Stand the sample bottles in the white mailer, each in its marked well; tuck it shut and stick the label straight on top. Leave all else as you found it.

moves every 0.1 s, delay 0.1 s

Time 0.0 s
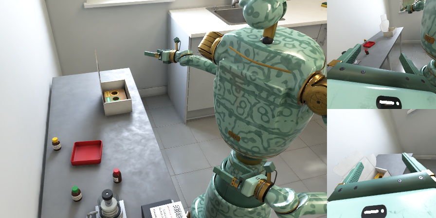C535 R481664618416508553553526581110e595673567 L550678421432506573568543559110e659667386

hold
B502495501
B506483505
B511468509
B515458512
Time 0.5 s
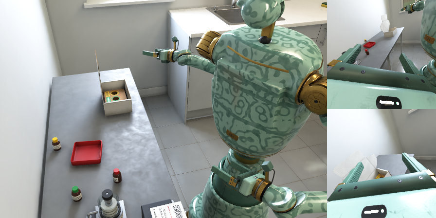C535 R476664619415508552553526581110e592673569 L547678423432506573567544560110e657667388

B516454514
B514458513
B510469509
B506484504
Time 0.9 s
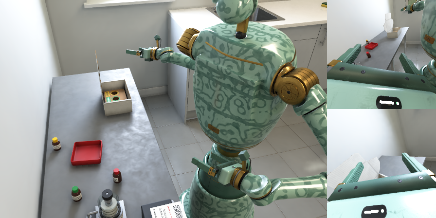C535 R453665626413509549550526583110e572673579 L531678432429506570565543562110e644667401

hold
hold
hold
hold
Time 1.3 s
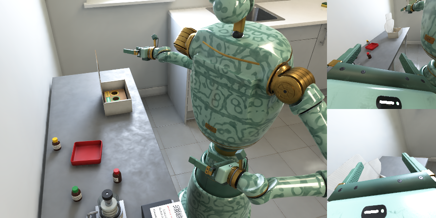C535 R452664626413508549549526583110e568673581 L530678432429506570565543562110e641667404

hold
hold
hold
hold
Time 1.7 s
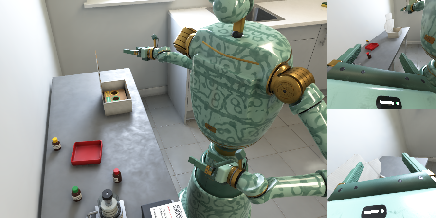C535 R451664626413508549549526583110e568673581 L530678433429506570565543562110e641667404

R496503487501497499460 L489497498504496500460
R493506471502493498460 L478495496508493500460
R490508459503490497460 L470494494511490500460
R489510452503488496472 L466494492513488500472
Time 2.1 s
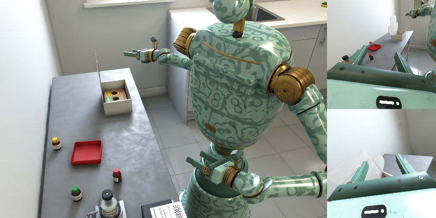C535 R449666618410509543544523587070e568673580 L524676431424501565560538570070e638670405

R488511447504486496500 L464494493514488499500
R488511447504486496500 L464494494514488498500
R487511446504485495500e495500506 L463496495514488497500
R488512446504485495500 L462499496514488497500
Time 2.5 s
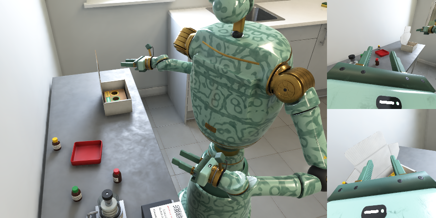C535 R444671595404513525527515595050e569673580 L508674429414490550547520586050e629679409

R488512446504485495500 L462501498514488495500
R488512446504484495500 L463503499514489493500
R489512446505484495500 L463505501513490492500
R489512445505483494500 L462508505513490491500
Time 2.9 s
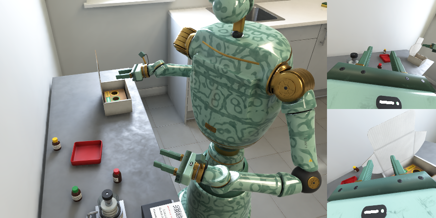C535 R439676571402519504506507600050e564674584 L491675428406489533534498594050e617684411

R489512445504483494500e469504519 L463510509512491490500
R489513445504483494500e465507515 L465512511511492488500
R489513446505483494500 L468517511509492486500
R490512446505483495500 L470521515508492484500
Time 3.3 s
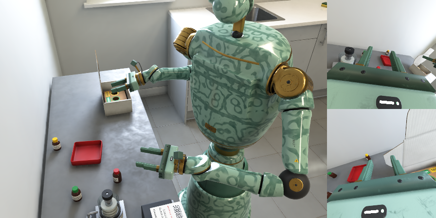C535 R434682547405527482482501598050e551677590 L475679433402499520520476595050e599675399

R490512447505483495500 L473522519506493483500
R491512446505483494500 L476522521503494482500
R491513447505484494500e446503501 L481523522501495482500
R491512447504483494500e445502496 L485523522499495482500
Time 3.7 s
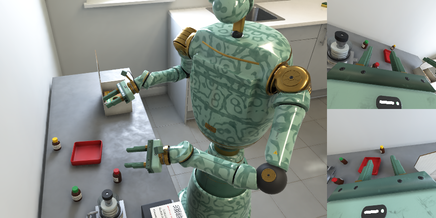C535 R430686526413535465461496592050e530679594 L464688440403519512505466594050e579665396

R491512447504483494500e444499493 L489521520496495482500
R491512447505483494500e443497489 L493520518494496482500
R491512448505484495500 L496518514493496483500
R491512449505484495500 L499516510491495485500
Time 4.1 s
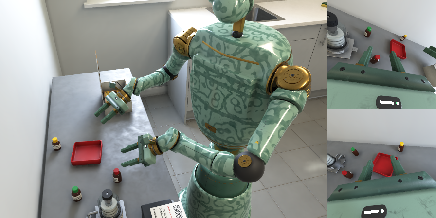C535 R425693500429546446437494578050e507680590 L459699450412548502488474596050e562659401

R491511448505484495500 L502514508489495486500
R492511449504484494500e455493470 L503513506489496487500
R492511449504485494500e461494465 L503510505491497489500
R491511450504485495500e465493462 L503507503493498491500
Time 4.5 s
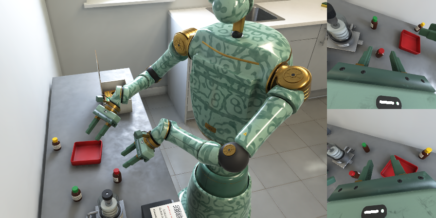C535 R422698477447555435421495560050e485678578 L459705453424563487479493597050e552656408

R491511450504485496500e467491459 L502503502496499495500
R492511449504486495500e466485457
R491510450504487495500e470484454
R492509453504487496500e474481454
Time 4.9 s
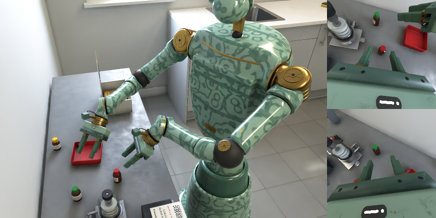C535 R418704454466562429409497542050e471674560 L460706453428567483477500597050e549655412

R496506464502490497500e474472467
R498502476501494498500e472462481
R496502486501496498500e471455486
R493501495e481467492
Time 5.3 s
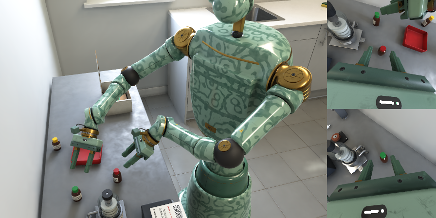C535 R417707439478566428404500529050e459662545 L460706453428567483477500597050e549655412

R494499501e493486498
hold
hold
hold
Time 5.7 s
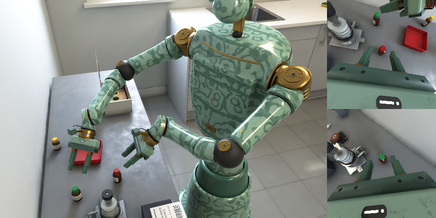C535 R415707439479566428404501528050e454654543 L460706453428567483477500597050e549655412

hold
L496509501
L491517503499499500500
L489521504
L488521503
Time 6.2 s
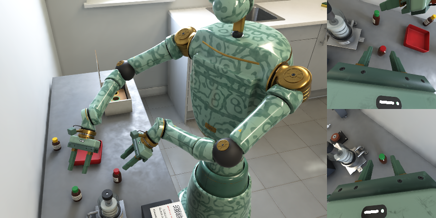C535 R415707438479566428404501528050e454654543 L457710454428567482476500597050e548657415

L487519501
L488515499
L489512498
L490510498
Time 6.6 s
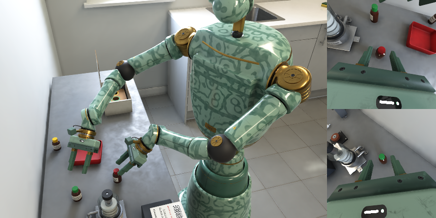C535 R415707438479566428404501528050e454654543 L452719454428567482476500597050e545659422

L494506499
hold
hold
hold
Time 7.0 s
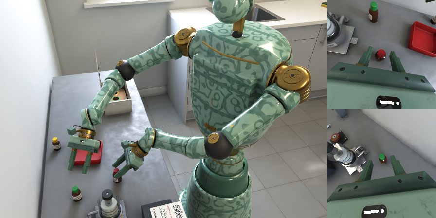C535 R415707438479566428404501528050e454654543 L448722454428567482476500597050e544659425

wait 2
L500499500500500500460
L500499500500500500460
L500499500500500500460
L501499500500500500478
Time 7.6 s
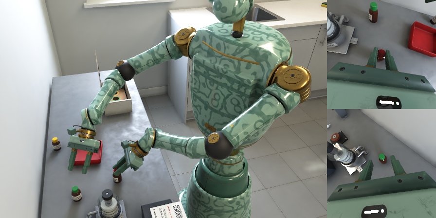C535 R415707438479566428404501528050e454654543 L448722454428567482476500597022e544659425

hold
hold
R501500501501503500500 L500493500
R503500502501507500500 L501482500
R505501503500510501500 L507473495
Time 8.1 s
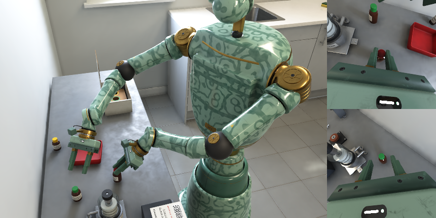C535 R416707439477567429405500531050e454654543 L449720454428567482476500597022e544659424

R506500503500513501500 L516469488
R506500503500513500500 L525469481
R505500503500512500500 L532471476
R503500502500508500500 L534473474
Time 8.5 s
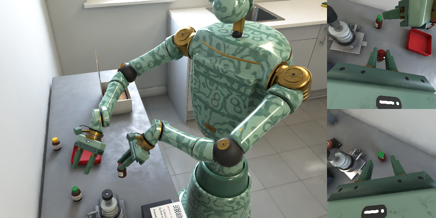C535 R418708440464567434412500548050e456658545 L457706447428567482476500597022e548654412

R502499501 L535473474
L535473473
L536474473
L537476472e534481469
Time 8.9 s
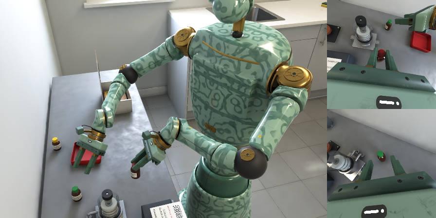C535 R418708441461567436415500552050e457659545 L473695436428567482476500597022e561649396

L538480471
L540486470
L541491470500500500500
L542496469
